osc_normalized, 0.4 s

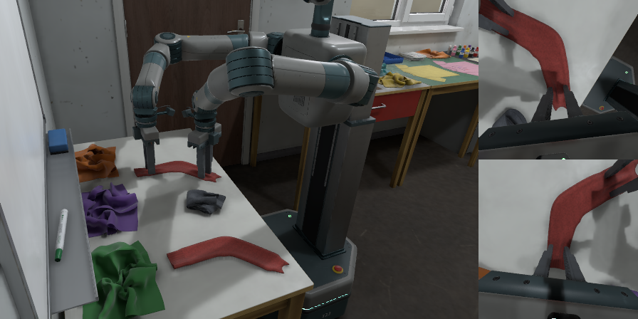R 651 -52 794, 0 0 -100, -1 100 0, 27. L 483 38 794, 0 0 -100, -83 -56 0, 27. Base. Camera 866 1065 1469, -39 -78 -49, -91 42 5

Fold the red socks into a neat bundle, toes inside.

[-0.001, 0.005, -0.001, 0.000, 0.000, 0.000, 0.67, 0.005, -0.001, 0.000, -0.004, 0.003, -0.001, 0.66, 0.000, 0.000, 0.000]
